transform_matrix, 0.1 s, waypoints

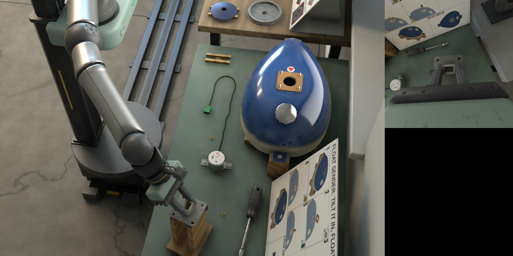R 498 -678 189, 54 -15 -83, -28 -96 0, 30. Camera 680 -1315 1399, -14 59 -80, 98 19 -4
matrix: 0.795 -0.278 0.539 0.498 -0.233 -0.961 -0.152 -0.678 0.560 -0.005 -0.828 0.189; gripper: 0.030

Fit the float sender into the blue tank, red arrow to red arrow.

matrix: 0.797 -0.277 0.537 0.505 -0.228 -0.961 -0.157 -0.667 0.560 0.003 -0.829 0.205; gripper: 0.019
